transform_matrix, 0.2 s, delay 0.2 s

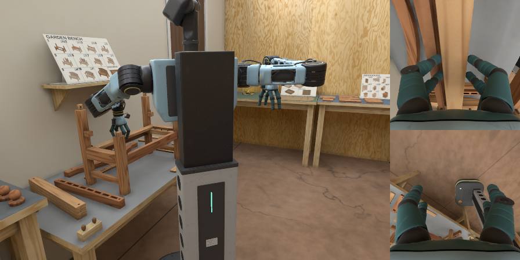R 218 -469 411, 0 0 -100, -100 0 0, 112, tips 19 -66 131, 19 66 131, -19 66 131, -19 -66 131. L 569 308 217, 2 0 -100, -70 -71 -1, 44, tips 19 29 130, 19 -31 131, -19 -31 131, -19 29 131. Base. Camera -915 273 648, 92 -27 -27, -28 -96 -3
right matrix: 0.000 -1.000 0.000 0.218 -1.000 0.000 -0.001 -0.469 0.001 0.000 -1.000 0.411; gripper: 0.112; thumb: 0.019 -0.066 0.131; index: 0.019 0.066 0.131; middle: -0.019 0.066 0.131; ring: -0.019 -0.066 0.131
left matrix: 0.710 -0.704 0.016 0.569 -0.704 -0.710 0.002 0.308 0.010 -0.012 -1.000 0.217; gripper: 0.044; thumb: 0.019 0.029 0.130; index: 0.019 -0.031 0.131; middle: -0.019 -0.031 0.131; ring: -0.019 0.029 0.131
base: 0.000 0.000 0.000

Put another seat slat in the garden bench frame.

right matrix: 0.000 -1.000 0.000 0.218 -1.000 0.000 -0.002 -0.469 0.002 0.000 -1.000 0.411
left matrix: 0.710 -0.704 0.017 0.569 -0.704 -0.710 0.002 0.308 0.011 -0.013 -1.000 0.217; gripper: 0.055; thumb: 0.019 0.036 0.131; index: 0.019 -0.036 0.131; middle: -0.019 -0.036 0.131; ring: -0.019 0.036 0.131
